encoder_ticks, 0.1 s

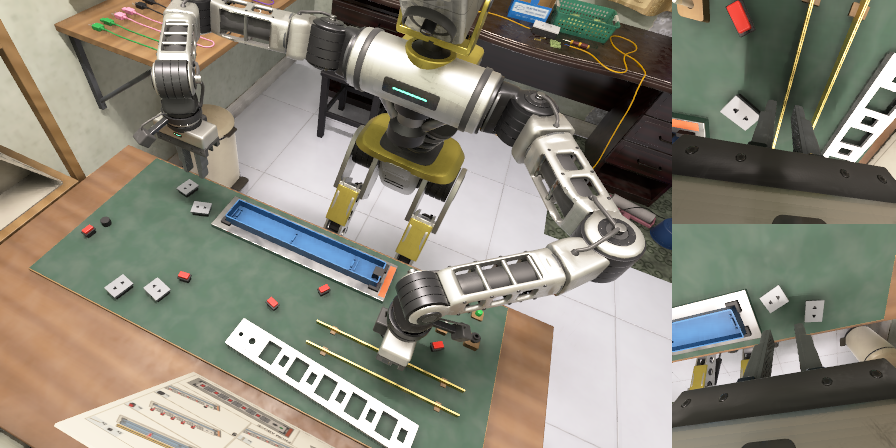R joints 105 74 -100 113 -85 93 -145, 384 -336 122, -1 0 -100, 7 -100 0, 27. L joints 89 38 -98 88 -90 82 -36, 494 184 37, 0 1 -100, 100 7 0, 20. Torso joints 321. Base. Camera 809 156 728, -59 -22 -78, -47 87 11
3237,2887,913,3335,1087,3101,398,27,3063,2477,934,3049,1021,2981,1643,20,321,0,0,2048

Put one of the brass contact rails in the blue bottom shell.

3237,2886,914,3336,1087,3101,399,27,3053,2478,931,3049,1013,2968,1644,20,321,0,0,2048
